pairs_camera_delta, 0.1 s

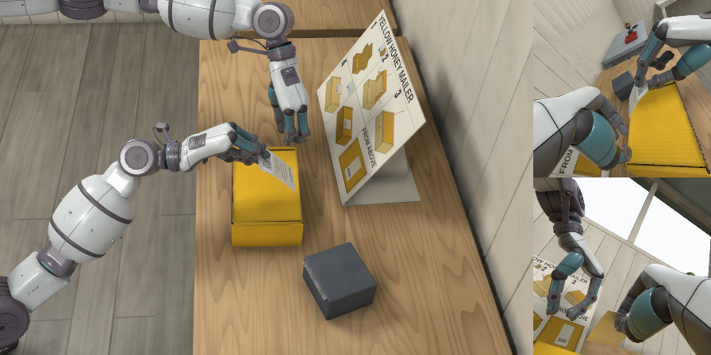R -13 -45 1406, 84 31 45, 55 -48 -69, 0, tips 22 49 152, 25 65 154, 9 55 79. L 45 -105 1503, -1 70 71, -45 -64 63, 20, tips 21 -38 153, 30 -78 154, 6 -78 154. Base. Camera 1197, 2 -68 -74

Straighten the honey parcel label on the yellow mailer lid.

R: position x=-7 y=-12 z=+15 rotation rx=+0.4 ry=+2.3 rz=+0.9 thumb thumb_x=+1 thumb_y=+4 thumb_z=-1 index index_x=+1 index_y=-6 index_z=-2 middle middle_x=+0 middle_y=+0 middle_z=+0 | L: position x=+5 y=-4 z=+1 rotation rx=+2.1 ry=+2.0 rz=+1.9 grip=+1 thumb thumb_x=+0 thumb_y=+0 thumb_z=+0 index index_x=+0 index_y=+0 index_z=+0 middle middle_x=+0 middle_y=+0 middle_z=+0 | base forward=+0 left=+0 turn_left=+0.0
